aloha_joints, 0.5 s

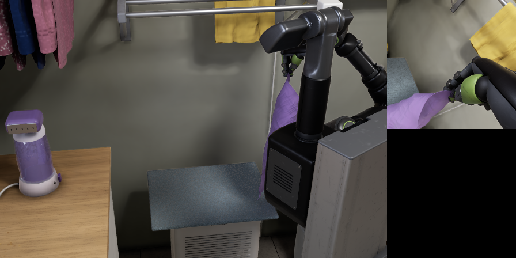R joints 138 97 98 128 -83 -97 29, 354 -254 553, 16 0 -99, 99 5 16, 0, tips 8 47 110, 24 51 110, 9 58 117, -12 48 55, -26 46 51. Torso joints 671. Camera -579 814 1149, 70 -52 -50, -60 -80 -1
[2.403, 1.692, 1.719, 2.234, -1.440, -1.699, 0.509, 0.00, 0.008, 0.047, 0.110, 0.024, 0.051, 0.110, 0.009, 0.058, 0.117, -0.012, 0.048, 0.055, -0.026, 0.046, 0.051, 0.671]

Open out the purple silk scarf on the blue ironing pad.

[2.473, 1.960, 1.740, 2.249, -1.291, -1.711, 0.182, 0.00, 0.023, 0.083, 0.089, 0.021, 0.038, 0.103, 0.003, 0.032, 0.102, -0.012, 0.047, 0.055, -0.026, 0.046, 0.051, 0.671]
